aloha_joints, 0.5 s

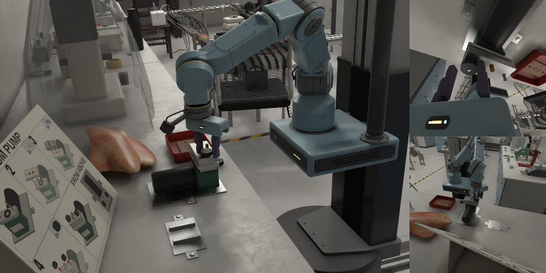R joints -60 47 -46 78 11 82 132, 545 342 118, 0 1 -100, 59 -81 -1, 40. Torso joints 399. Camera 754 1292 570, -21 -89 -40, -96 26 -8
[-1.044, 0.823, -0.800, 1.361, 0.196, 1.431, 2.296, 0.55, 0.399]

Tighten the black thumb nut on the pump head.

[-1.033, 0.797, -0.791, 1.345, 0.155, 1.465, 2.246, 0.55, 0.399]
